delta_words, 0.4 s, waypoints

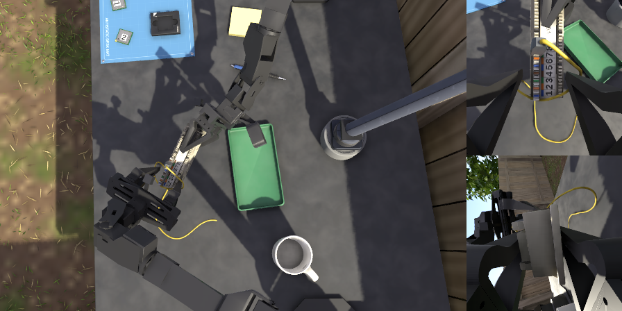R -100 885 194, -68 25 -69, 17 97 18, 26. L -142 888 131, 38 72 58, 86 -5 -51, 53. Camera 1836, 0 98 20, 100 0 0

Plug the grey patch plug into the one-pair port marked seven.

R right 2 near 2 close 10 L tipaway 0 open 10
